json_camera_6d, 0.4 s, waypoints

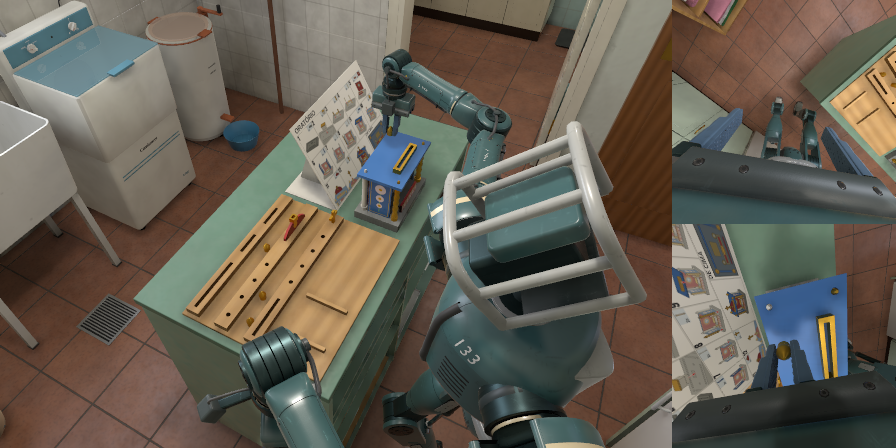R 158 -274 1411, 0 67 74, 88 34 -32, 18. L -68 289 691, 1 66 75, -5 -75 66, 110. Base. Camera 1108, -1 -66 -75
{"right": {"position": [0.158, -0.274, 1.411], "rotation": [0.467, -0.653, 0.596, 0.884, 0.344, -0.316], "gripper": 0.018}, "left": {"position": [-0.068, 0.289, 0.691], "rotation": [-0.998, 0.045, -0.032, -0.055, -0.747, 0.663], "gripper": 0.110}, "base": [0.000, 0.000, 0.000]}

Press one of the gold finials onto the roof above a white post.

{"right": {"position": [0.171, -0.301, 1.449], "rotation": [0.466, -0.664, 0.585, 0.885, 0.343, -0.315], "gripper": 0.008}, "left": {"position": [-0.068, 0.289, 0.690], "rotation": [-0.998, 0.045, -0.032, -0.055, -0.746, 0.663], "gripper": 0.110}, "base": [0.000, 0.000, 0.000]}
